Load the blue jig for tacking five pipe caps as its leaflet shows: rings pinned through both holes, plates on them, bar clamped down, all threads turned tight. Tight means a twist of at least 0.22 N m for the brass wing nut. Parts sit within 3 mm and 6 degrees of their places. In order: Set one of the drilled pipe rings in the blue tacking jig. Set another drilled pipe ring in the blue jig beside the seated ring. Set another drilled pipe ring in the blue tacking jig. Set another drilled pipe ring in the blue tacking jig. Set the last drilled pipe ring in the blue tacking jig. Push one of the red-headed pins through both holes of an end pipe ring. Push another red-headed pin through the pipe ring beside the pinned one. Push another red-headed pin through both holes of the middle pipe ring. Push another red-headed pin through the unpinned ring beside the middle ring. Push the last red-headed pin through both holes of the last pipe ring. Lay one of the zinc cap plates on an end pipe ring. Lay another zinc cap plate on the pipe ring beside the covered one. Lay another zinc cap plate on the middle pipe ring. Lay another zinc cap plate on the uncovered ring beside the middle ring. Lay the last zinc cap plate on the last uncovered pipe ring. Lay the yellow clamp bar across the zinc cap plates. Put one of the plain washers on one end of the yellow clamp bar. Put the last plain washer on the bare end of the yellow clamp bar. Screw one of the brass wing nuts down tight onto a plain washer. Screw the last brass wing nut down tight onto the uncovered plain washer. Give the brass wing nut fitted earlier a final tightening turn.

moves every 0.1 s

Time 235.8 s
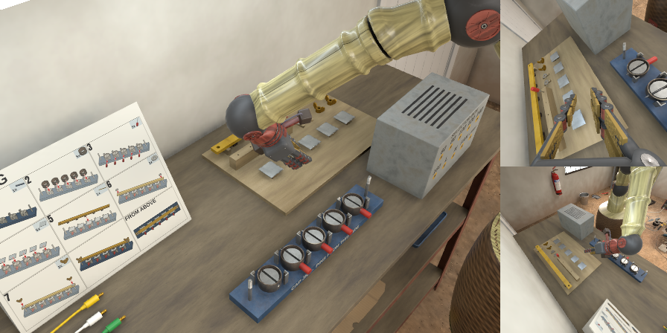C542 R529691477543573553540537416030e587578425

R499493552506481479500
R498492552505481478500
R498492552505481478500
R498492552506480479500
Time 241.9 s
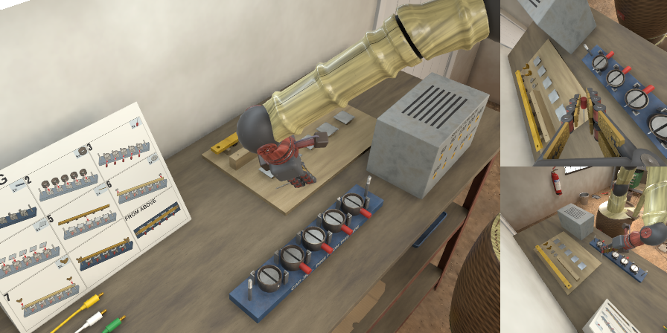C542 R531688452536581546519542411012e595571414

R505506444495517519500
R505506444495517519500
R505506443495516519500
R505506443495516520500
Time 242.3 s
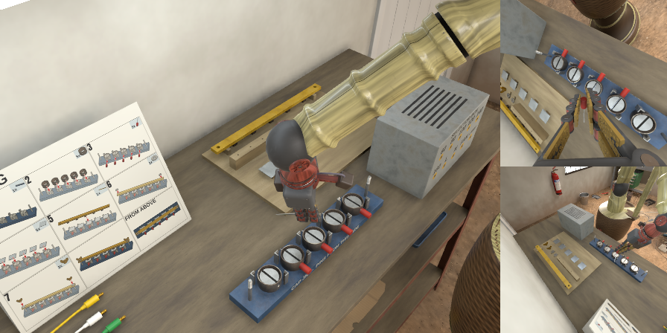C542 R533691425519593533482536408012e605564407

R505506444496517520500
R505505444495517519500
R504505444495516519500
R505506445495516519500
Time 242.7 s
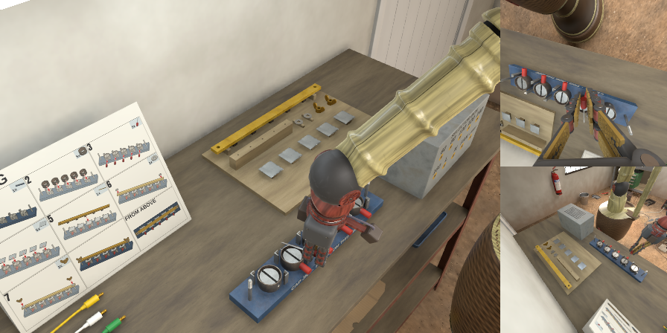C542 R535694401499597525452522415012e615560400

R505509446496516518500
R505514450496514517500
R503522462496510513500
R503528476497507508500
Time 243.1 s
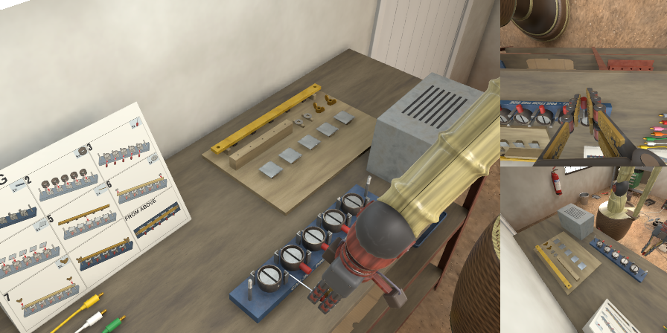C542 R536701381480595523433504426012e620561393

R502527489498504504500
R501521496499501502500
R502511499
hold
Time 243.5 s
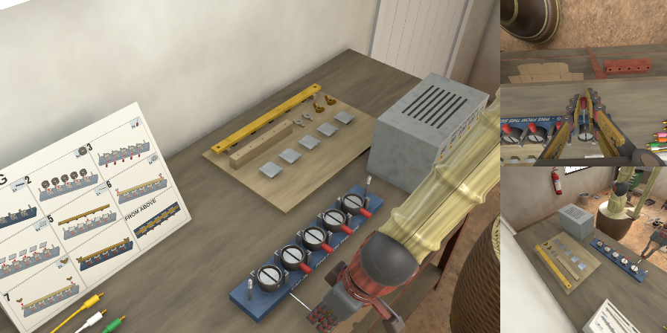C542 R536710378478595522430500428012e616565390

R502498500
hold
hold
R499498502
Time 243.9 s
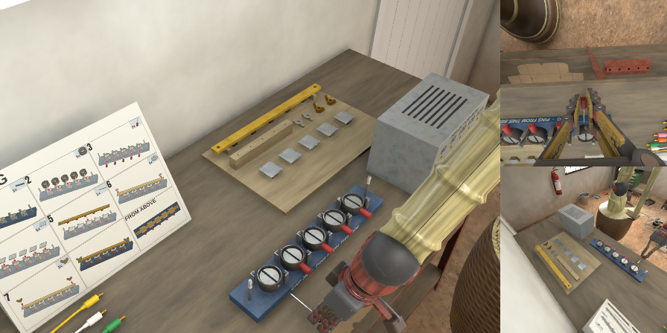C542 R537710378478595522431500428012e616565390

R498497503499499499500
R497497503
R497497503499498499500
R498496503
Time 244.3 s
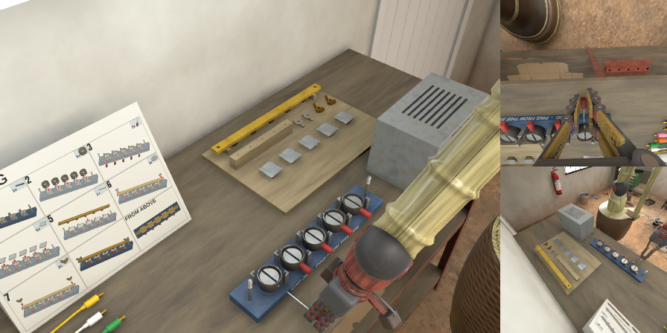C542 R535710379479595521431500427012e615565391

R498496503
R498497503
R498498504
R497498504
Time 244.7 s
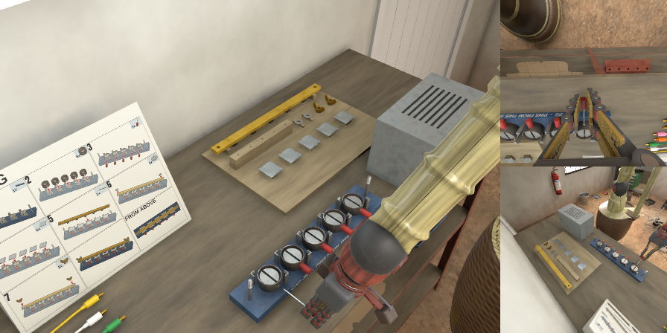C542 R534709381479596520432500426012e614565392

R497498504
R497499503
R498500503
R498500503
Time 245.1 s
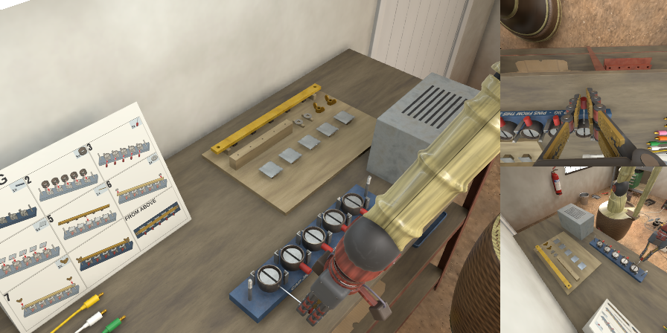C542 R532710382479596520432501426012e613565392

R498499503
R498498503
R498498504
R498499504
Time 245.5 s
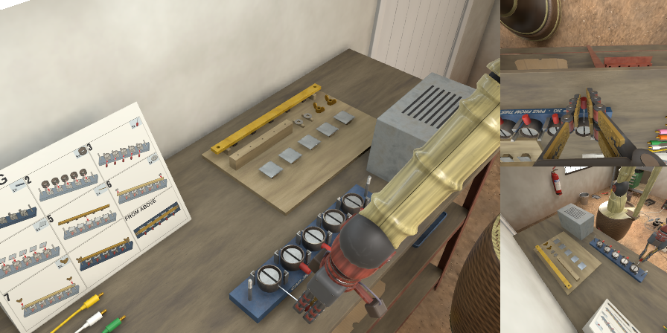C542 R530710384479596520432500426012e612566393

R498499504
R497498504
R497498504
R498498503
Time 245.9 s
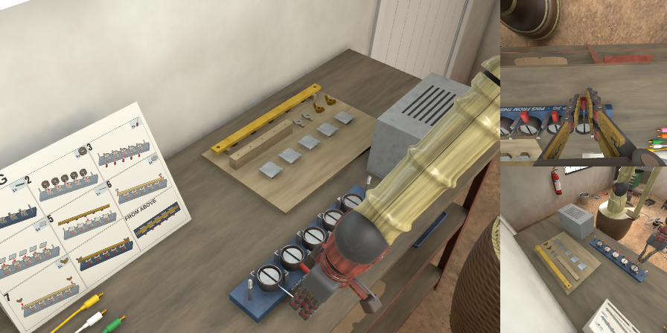C542 R529710386479596520432500426012e611566394

R498498503
R497498503
R497498504
R497498504
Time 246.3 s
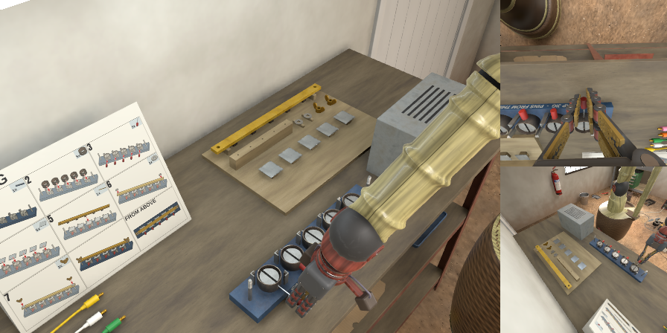C542 R527710387479596520432501426012e610566394

R498498504
R498498504
R497498504
R497498503
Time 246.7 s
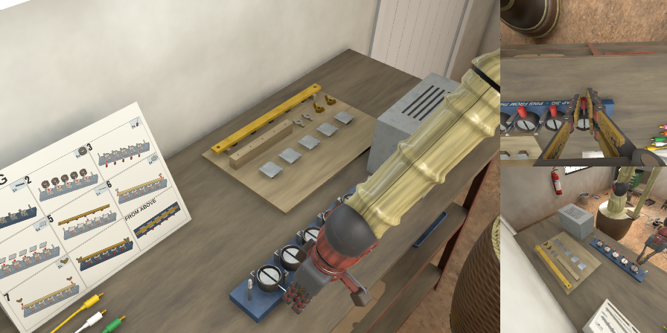C542 R525710389479596520432500426012e609567395

R498498503
R498498504
R497498504
R497498504
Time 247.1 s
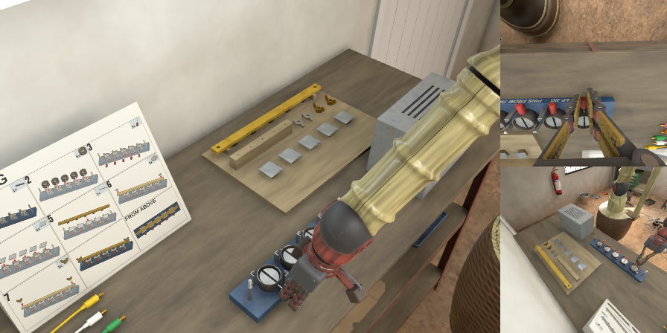C542 R524710391479596520432500426012e608567396

R497498504
R497498504
R497498503
R498498503
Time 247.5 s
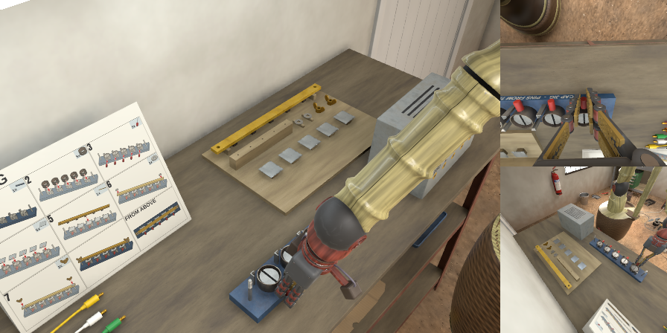C542 R522710392479596520432500426012e607568396

R498498504
R498498503
hold
R500498501
